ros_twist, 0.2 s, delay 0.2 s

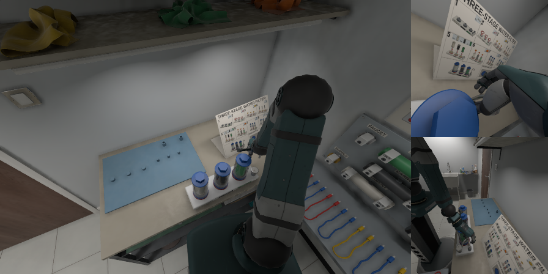R 487 -176 156, 0 0 -100, 91 -41 0, 32, tips 15 23 124, 24 70 125, 7 70 125. Base. Head -10 49. Camera 17 159 893, 65 -11 -75, -17 -98 0

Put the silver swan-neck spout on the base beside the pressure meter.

twist: {linear: {x: -0.051, y: -0.105, z: 0.004}, angular: {x: -0.01, y: -0.03, z: -0.25}}
gripper: {position: 0.032}
thumb: {thumb_x: 0.000, thumb_y: 0.000, thumb_z: 0.000}
index: {index_x: 0.000, index_y: 0.000, index_z: 0.000}
middle: {middle_x: 0.000, middle_y: 0.000, middle_z: 0.000}
cmd_vel: {linear: {x: 0.000, y: 0.000}, angular: {z: 0.00}}
head: {pan: 0.00, tilt: 0.00}
